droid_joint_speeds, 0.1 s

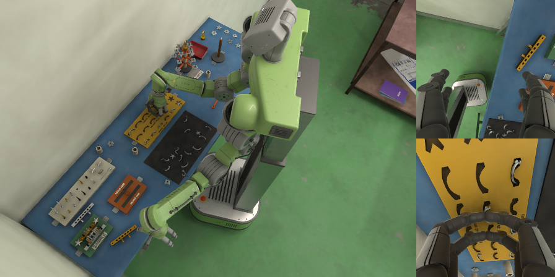R joints -11 -7 34 79 146 123 -2, 486 -80 24, 9 17 -98, -89 46 0, 0, tips 19 -7 131, 18 6 131, -18 6 130, -18 -6 130. L joints 57 -22 79 54 123 144 -124, 297 532 129, 0 0 -100, 98 -18 0, 126, tips 18 74 147, 18 -74 147, -18 -74 147, -18 74 147. Torso joints 740. Base. Camera 150 791 1505, 2 -47 -88, -97 -21 9

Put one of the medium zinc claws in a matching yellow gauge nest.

[0.00, 0.00, 0.00, 0.00, 0.00, 0.00, 0.00, 1.00, 0.000, 0.000, 0.000, 0.000, 0.000, -0.010, 0.000, 0.000, 0.000, 0.000, 0.000, 0.000, 0.00, 0.00, 0.00, 0.00, 0.00, 0.00, 0.00, 0.00, 0.000, 0.000, 0.000, 0.000, 0.000, 0.000, 0.000, 0.000, 0.000, 0.000, 0.000, 0.000, 0.000, 0.000, 0.000, 0.00]
